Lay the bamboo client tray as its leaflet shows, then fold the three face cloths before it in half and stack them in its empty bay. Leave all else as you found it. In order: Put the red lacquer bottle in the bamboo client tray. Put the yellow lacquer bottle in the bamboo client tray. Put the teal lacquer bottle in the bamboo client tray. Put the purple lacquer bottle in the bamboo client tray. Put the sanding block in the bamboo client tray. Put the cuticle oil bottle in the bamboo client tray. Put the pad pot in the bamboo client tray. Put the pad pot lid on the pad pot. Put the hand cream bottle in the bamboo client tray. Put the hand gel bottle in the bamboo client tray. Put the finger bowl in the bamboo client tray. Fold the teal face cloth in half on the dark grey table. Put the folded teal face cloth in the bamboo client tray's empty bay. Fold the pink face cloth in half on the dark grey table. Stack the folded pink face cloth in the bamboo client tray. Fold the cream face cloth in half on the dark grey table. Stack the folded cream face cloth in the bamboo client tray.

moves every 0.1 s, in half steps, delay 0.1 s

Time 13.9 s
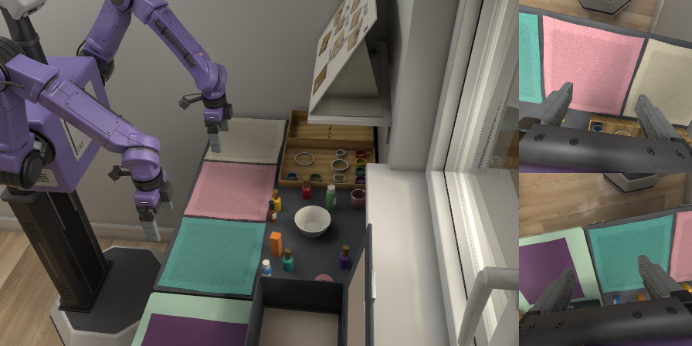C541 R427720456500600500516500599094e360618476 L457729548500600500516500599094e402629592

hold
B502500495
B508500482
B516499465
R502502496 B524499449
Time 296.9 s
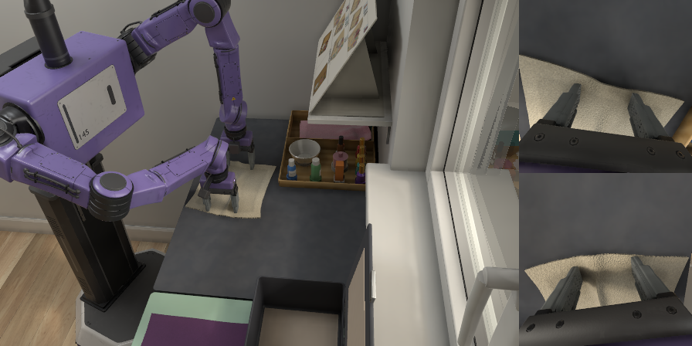C541 R456768514500600500402500518075e405690451 L468768563500600500598500482072e462629561

R500502496500526500500 L500502504500520500500
R498508496500520500500 L500508502500516500500
R498508498500512500500
hold
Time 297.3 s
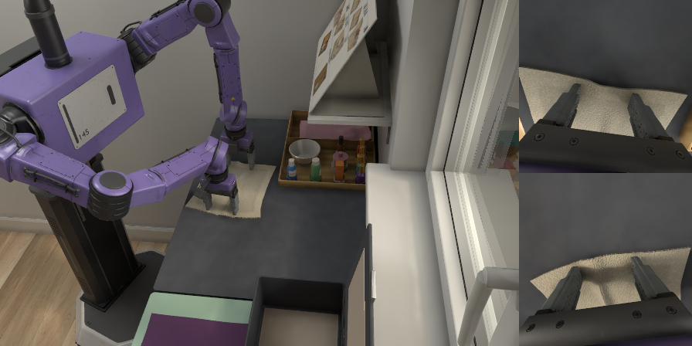C541 R456768513500600500405500532075e405689451 L468768563500600500596500471072e462629561

hold
hold
R500502500500500500497 L500502500500500500497
L500502500500500500508
R500502500500500500497
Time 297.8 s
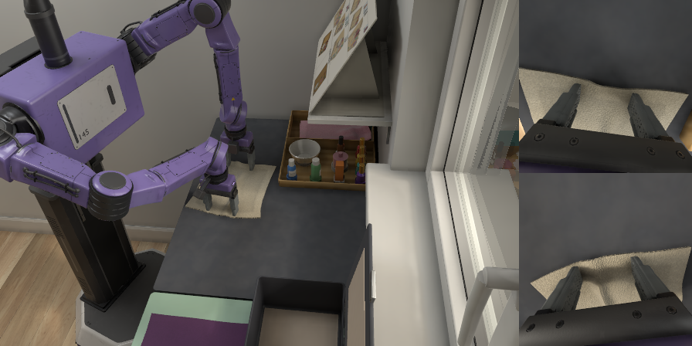C541 R456768513500600500406500533072e405689450 L468768563500600500595500470072e462630561

hold
R500500500500500500497
hold
R500502500500500500497 L500502500500500500508
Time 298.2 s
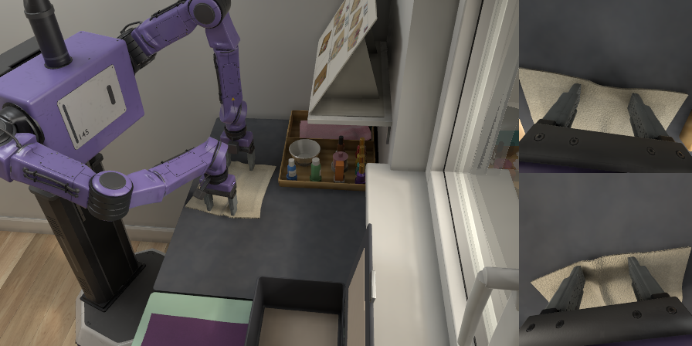C541 R456768513500600500406500533066e405689450 L468768563500600500595500470070e462630561

R502502500
R502502500500500500497 L502502500500500500508
hold
R500502500500500500497 L502502500500500500508
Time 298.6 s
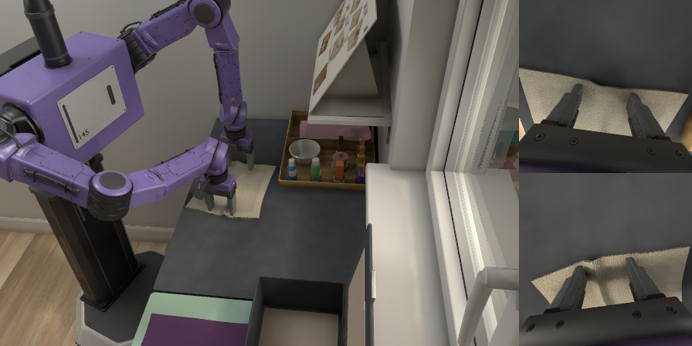C541 R456768513500600500406500533061e405689450 L468768563500600500595500470067e462630561

hold
R500500500500500500497 L500502500500500500508
Re498508502
R500502500500500500497 L500502500500500500508
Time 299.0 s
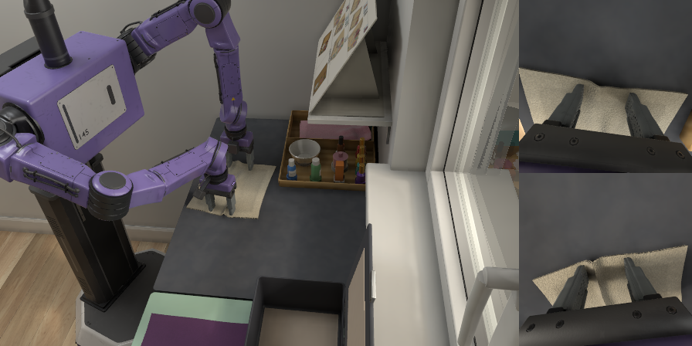C541 R456768513500600500406500533055e405689450 L468768563500600500595500470064e462630561

R500502500
R500502500500500500497 L500502498500500500508
hold
R502502500500500500497 L500502500500500500508
